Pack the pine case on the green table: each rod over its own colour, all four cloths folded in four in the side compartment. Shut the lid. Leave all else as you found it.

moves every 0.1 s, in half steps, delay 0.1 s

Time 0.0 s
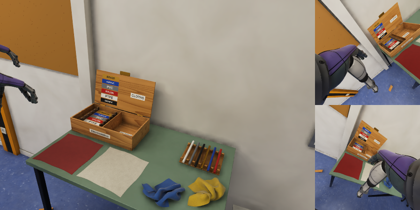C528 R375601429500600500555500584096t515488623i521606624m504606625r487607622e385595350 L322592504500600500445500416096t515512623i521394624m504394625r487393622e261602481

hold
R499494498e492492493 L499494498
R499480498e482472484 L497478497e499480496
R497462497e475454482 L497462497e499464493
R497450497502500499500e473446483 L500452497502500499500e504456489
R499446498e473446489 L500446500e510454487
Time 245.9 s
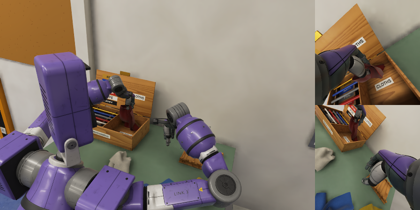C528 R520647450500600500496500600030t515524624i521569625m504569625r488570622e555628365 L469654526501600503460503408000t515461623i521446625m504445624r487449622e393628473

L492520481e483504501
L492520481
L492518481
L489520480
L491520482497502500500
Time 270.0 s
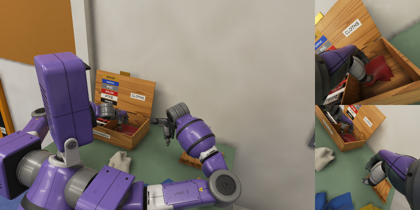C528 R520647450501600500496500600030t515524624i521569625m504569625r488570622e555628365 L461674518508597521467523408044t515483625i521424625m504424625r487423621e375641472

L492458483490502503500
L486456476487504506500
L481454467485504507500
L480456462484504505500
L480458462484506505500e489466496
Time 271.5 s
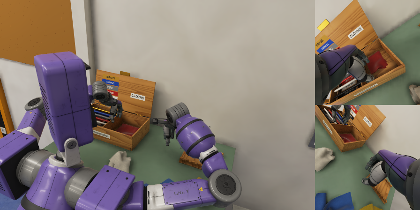C528 R519648450500600500497500600031t515524624i521570625m504570625r488571622e555628366 L454654504501600499460500408044t515483625i521423625m504424625r487423621e371629471

R428540509500516500500 L472488487491496473500
R422544509500518500500 L467488485487496472500
R421544507500520500500 L467488485487496472500
R421542507498518501500 L469488484489496470500
R421542507498518501500e473500578 L469490484489496470500
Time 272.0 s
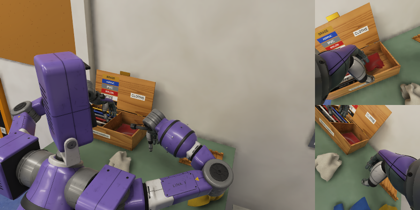C528 R500658452501600500512500599036t515521624i521572625m504572625r488573622e552629379 L447651500524597491463501407050t515486625i521421625m504421625r487420621e357634466

R422544509500518500500e464498583 L469490484488496469500e438514465
R424544507500518500500e460500581 L469492484488496469500
R432546508501516502500 L471494483488496469500
R445550505500512500500 L474500480488496469500
R464542503500508500500 L475500479488494469500
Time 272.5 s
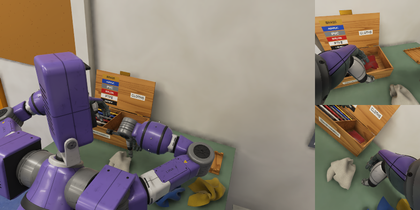C528 R480670454500600499528501596036t515521624i521572625m504572625r488573622e543630400 L440649496551584483467501406050t515486625i521421625m504421625r487420621e341638457

R478534502 L477502478489494468500
R487534500 L477506478489496468500
R493534501 L478508476491496469500
R494536502 L481508477489496468500
R494534502500502500500 L483508475489496468500
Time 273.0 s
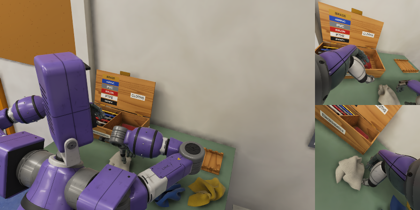C528 R474680454500600499532501595036t515521624i521572625m504572625r488573622e538635406 L434649489574564479472501404050t515486625i521421625m504421625r487420621e327639442

R493536501 L481510477491496466500
R493534501e497514505 L481510477492496468500
R496528501 L484508480491496473500
R497520500 L489506486493498482500
L495502494497498490500
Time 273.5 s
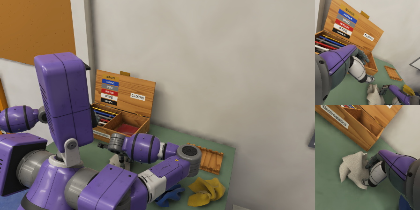C528 R472689455500600499532501595036t515521624i521572625m504572625r488573622e537640408 L430650483590538478476500403050t515486625i521421625m504421625r487420621e319634429

hold
hold
hold
R501502502
R501504502
R500506500
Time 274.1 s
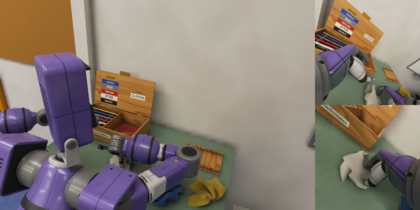C528 R472691455500600499532501595036t515521624i521572625m504572625r488573622e537641408 L430650482592534478477500403050t515486625i521421625m504421625r487420621e318634427

R500508500
R499508498
R499508498
R500508500
hold
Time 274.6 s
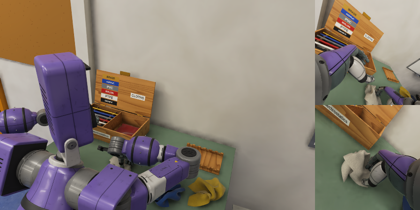C528 R472692454500600499532501595036t515521624i521572625m504572625r488573622e537642408 L430650482592534478477500403050t515486625i521421625m504421625r487420621e318634428

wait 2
R500502500m500501501
R500504500i500500501
R500506500
hold
R500504500
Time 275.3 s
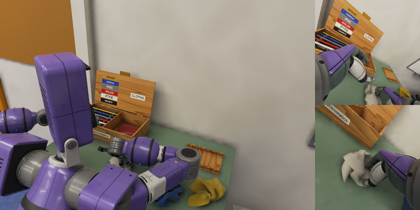C528 R472693455500600500532500595036t515521624i521572626m504572626r488573622e537643408 L430650482592534478477500403050t515486625i521421625m504421625r487420621e318634428

R500506500m500501500
hold
Ri501500500
hold
Ri501501499m500501500
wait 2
Ri500501500
Ri500501501
R500504497t500505500i500498501m500496500r500495500
R499506496i500497500
R498506494i500495500m500495500r500495500
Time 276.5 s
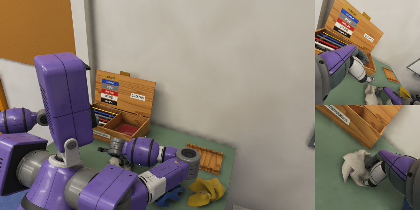C528 R472694455500600500533500595035t515522624i521572625m504572625r488572622e537643408 L430650482592534478477500403050t515486625i521421625m504421625r487420621e318634428

R497504493t500504500i500495500m500495500r500495500
R498504491t500504500m500495500r500495500
R498506491i500495500m500495500r500495500
R498506491t500504500i500495500m500495500r500495500
R498504491t500504500i500495500m500495500r500495500
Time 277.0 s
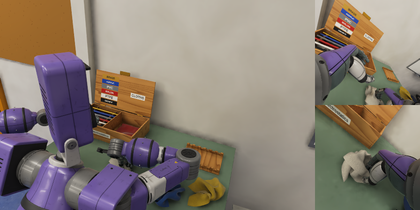C528 R472694453500600500532500595022t515529624i521567625m504564625r488564622e537643408 L430650482592534478477500403050t515486625i521421625m504421625r487420621e318634428

R497506493i500494500m500495500r500495500
R497506493t500504500i500494500m500495500r500495500
R498506491t500504500i500494500m500495500r500495500
R498506491t500504500i500493500m500495500r500495500
R498506491t500505500i499493499m500495500r500494500
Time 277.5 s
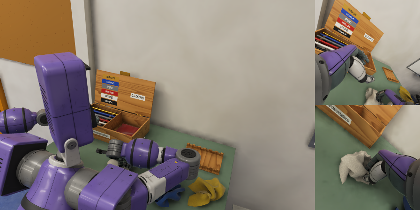C528 R471694452500600500533500595010t515534624i522560626m504557625r488556622e537643408 L430650482592534478477500403050t515486625i521421625m504421625r487420621e318634428

R497506493t500505500i499492499m500495500r500494500
R498506494t500505500i500492499m500495500r500494500
R499504496t500506499i500493499m500494499
Rt500507499i500497499m500495499
Ri499495498m500497498
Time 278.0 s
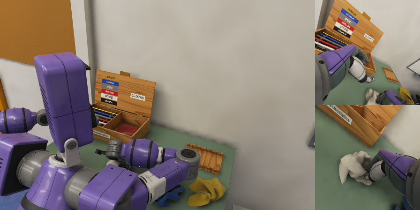C528 R471693450500600500533500595001t515536625i522553626m504551626r488548622e536644408 L430650482591534478477500403050t515486625i521421625m504421625r487420621e318634428

R500506497t501511497i499493498m500496498
Rt501515495i499490497m501495498
Rt501515495m501495498
Rt501516495i499490496m501494497
hold
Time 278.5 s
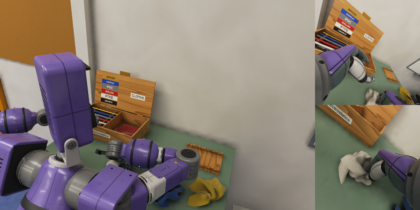C528 R471693450500600500532500595000t515537626i521553626m504550626r488548622e536644408 L430650482592534478477500403050t515486625i521421625m504421625r487420621e318634428

hold
hold
R502500499
R502494499
R502486499
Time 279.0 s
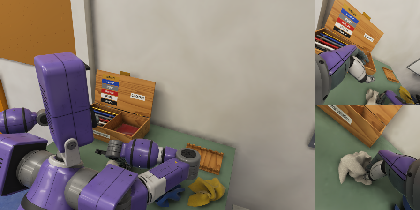C528 R471693450500600499532501595000t515538626i521553626m504551626r488547622e536643408 L430650482591534478477500403050t515486625i521421625m504421625r487420621e318634428

R502478499
R501474502500498500500
R501474502
R503474500
R503470500
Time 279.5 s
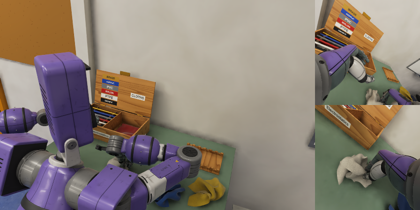C528 R471687450500600499532501595000t515538626i521553626m504551626r488547622e537641408 L430650482592534478477500403050t515486625i521421625m504421625r487420621e318634428

R507458502
R508446504e503462495
R509440505
R508442504
R508442504
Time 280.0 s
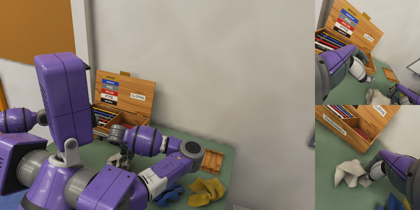C528 R473674451500600499532501595000t515538626i521553626m504551626r488547622e538633407 L430650482591534478477500403050t515486625i521421625m504421625r487420621e318634428

R509440505
R509440505
R509442505
R507452505e498470494
R505468503e496476495
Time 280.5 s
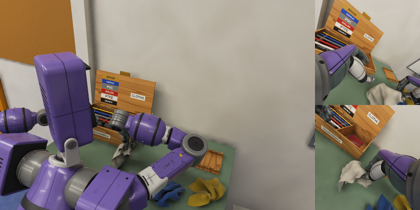C528 R476658452500600499532501595000t515538626i521553626m504551626r488547622e538625405 L430650482592534478477500403050t515486625i521421625m504421625r487420621e318634428

R503482500 L500500500
hold
hold
hold
hold
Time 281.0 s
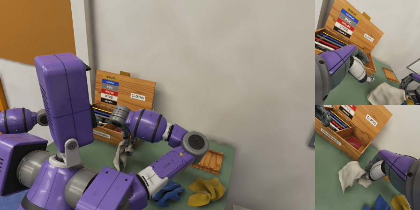C528 R476655452500600499532501595000t515538626i521553626m504551626r488547622e538622404 L430650482592534478477500403050t515486625i521421625m504421625r487420621e318634428

hold
hold
hold
hold
hold
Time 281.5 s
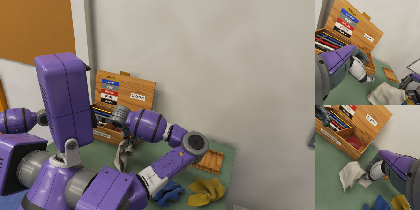C528 R476655452500600499532501595000t515538626i521553626m504551626r488547622e538622404 L430650482591534478477500403050t515486625i521421625m504421625r487420621e318634428

hold
hold
hold
hold
hold
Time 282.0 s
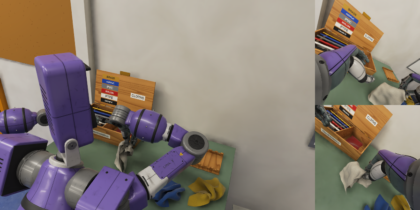C528 R476655452500600499532501595000t515538626i521553626m504551626r488547622e538622404 L430650482591534478477500403050t515486625i521421625m504421625r487420621e318634428

hold
hold
hold
hold
hold
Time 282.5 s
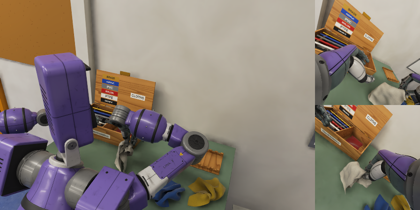C528 R476655452500600499532501595000t515538626i521553626m504551626r488547622e538622404 L430650482591534478477500403050t515486625i521421625m504421625r487420621e318634428

hold
hold
hold
hold
R501482502e496478495
R502462506e499454486
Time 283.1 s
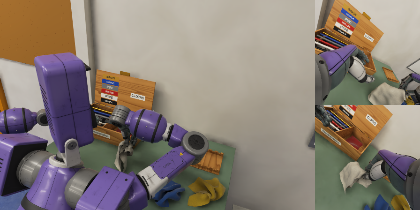C528 R476655452500600499532501595000t515538626i521553626m504551626r488547622e538622404 L430650482591534478477500403050t515486625i521421625m504421625r487420621e318634428

R503440507
R506424508
R508416509
R506416511502500499500
R505416509
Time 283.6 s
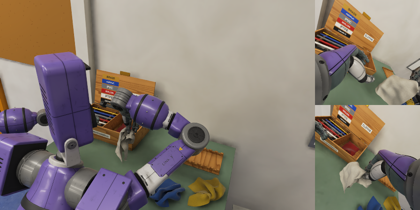C528 R478636455500600499532501595000t515538625i521553626m504551626r488547622e537611402 L430650482591534478477500403050t515486625i521421625m504421625r487420621e318634428

R505416509
R508416509500502500500e479456493
R508420509
R505434506
R502454506
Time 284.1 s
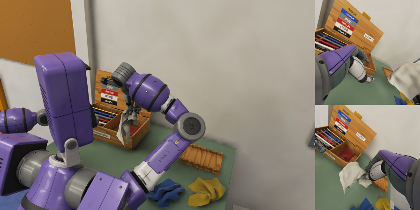C528 R479614457500600500532500595000t515538625i521553626m504551626r488547622e531600401 L430650482592534478477500403050t515486625i521421625m504421625r487420621e318634428

R501474504
hold
hold
hold
hold
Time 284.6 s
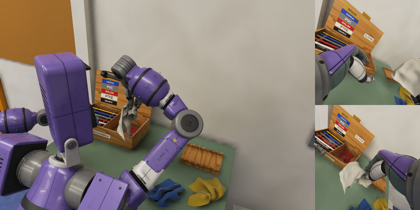C528 R479610458500600500532500595000t515538625i521553626m504551626r488547622e529597401 L430650482591534478477500403050t515486625i521421625m504421625r487420621e318634428

hold
hold
hold
hold
hold
hold
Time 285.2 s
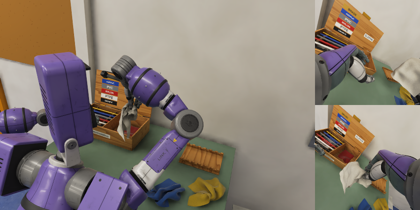C528 R479610458500600500532500595000t515538625i521553626m504551626r488547622e529597401 L430650482591534478477500403050t515486625i521421625m504421625r487420621e318634428

hold
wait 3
B500501500
B499503500
R500500500 B498506500
B496510500
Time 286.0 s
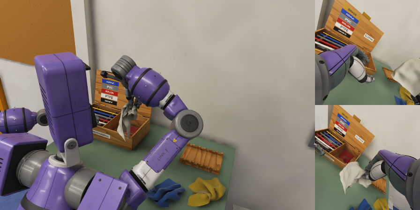C528 R479610458500600500532500595000t515538625i521553626m504551626r488547622e529597401 L429650482591534478477500403050t515486625i521421625m504421625r487420621e317634428

B494515500
B493519500
B492521499
B491524499
B490528500
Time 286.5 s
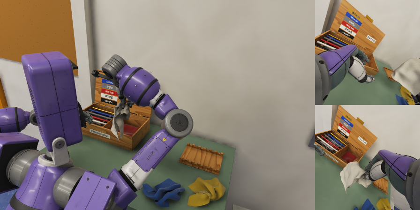C528 R470610458500600500532500595000t515538625i521553626m504551626r488547622e520597401 L420650483591534478477500403050t515486625i521421625m504421625r487420621e309634428

B489530500
B488532499
B488534499
B487536500
B486538500
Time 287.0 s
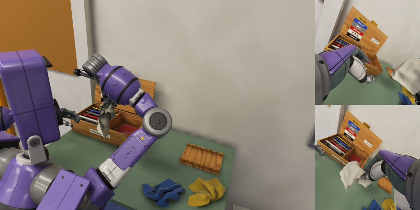C528 R453610459500600500533500595000t515538625i521553626m504551626r488547622e503597402 L403650484591534478476500403050t515486625i521421625m504421625r487420621e291634429

B486538499
B486539499
B486539499
B486539500
B486538500
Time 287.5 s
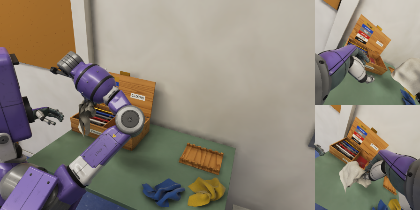C528 R431610460500600500533500594000t515538625i521553626m504551626r488547622e481597403 L382650485591534478476500403050t515486625i521421625m504421625r487420621e269634431

B486537500
B487536499
B487534499
B488532499
B489529500
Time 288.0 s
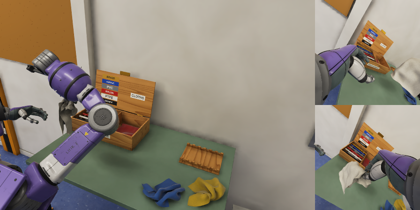C528 R410610461500600500533500594000t515538625i521553626m504551626r488547622e459597404 L361650486591534477476500403050t515486625i521421625m504421625r487420621e248634432

B490527500
B491524500
B493520499
B494517499
B495514500
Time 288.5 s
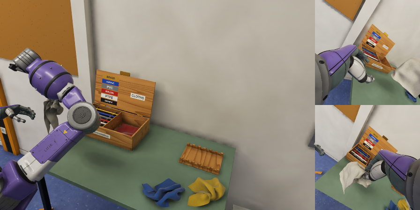C528 R395610462500600500533500594000t515538625i521553626m504551626r488547622e445597405 L346650487591534477476500403050t515486625i521421625m504421625r487420621e234634433

B496510500
B498506500
hold
hold
hold
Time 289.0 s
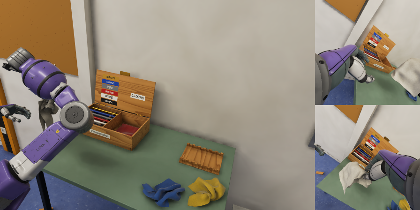C528 R391610462500600500533500594000t515538625i521553626m504551626r488547622e440597405 L341650487591534477476500403050t515486625i521421625m504421625r487420621e229634434

hold
hold
hold
hold
hold
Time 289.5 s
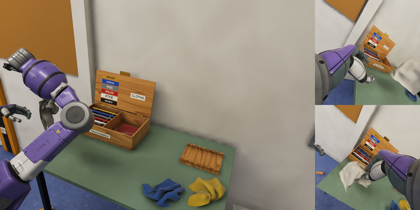C528 R391610462500600500533500594000t515538625i521553626m504551626r488547622e440597405 L341650487591534477476500403050t515486625i521421625m504421625r487420621e229634434

hold
hold
hold
hold
hold
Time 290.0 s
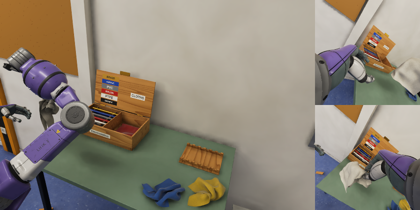C528 R391610462500600500533500594000t515538625i521553626m504551626r488547622e440597405 L341650487591534477476500403050t515486625i521421625m504421625r487420621e229634434

hold
hold
R504502505500508500500 L507502499500498500500t500498500r500502500
R510506510500516500500 L516502500499496498500t500493499i500503500m500502500
R517508515500524500500 L524504501500492497500t500498500i500502500
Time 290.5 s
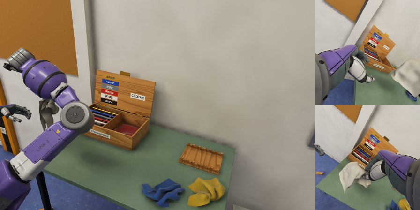C528 R391610462500600500535500594000t515538625i521553626m504551626r488547622e440597405 L342650487591534478476500403049t515485625i521421625m504421625r487420621e229634434

R519510518500530500500 L531504501500490497500
R521510519500532500500 L537504501499490496500
R522512521500534500500 L535504502499488496500
R522512521502536499500e485486504 L537504501502488496500
R522512521500534497500e483478498 L535502502502488496500
